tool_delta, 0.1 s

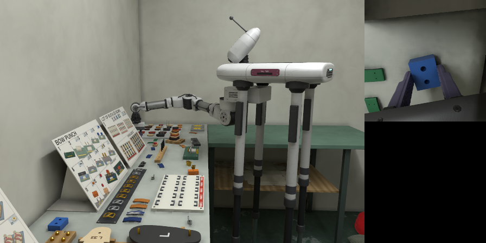R -314 494 1967, -1 100 0, -100 -1 -6, 41. Base. Camera 516, 0 18 98, 100 1 0

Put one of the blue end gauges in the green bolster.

R500500496500500500490 B500500500
